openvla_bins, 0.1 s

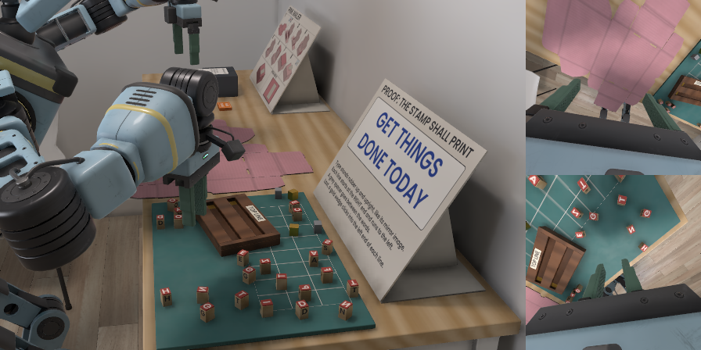R -113 63 1017, -1 91 42, -36 39 -85, 30. L -184 -291 1477, 0 91 41, 42 38 -83, 110. Base. Camera 620, 1 -91 -41

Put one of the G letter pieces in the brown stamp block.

132 145 118 128 143 135 69 128 128 128 128 128 128 255 128 128 128
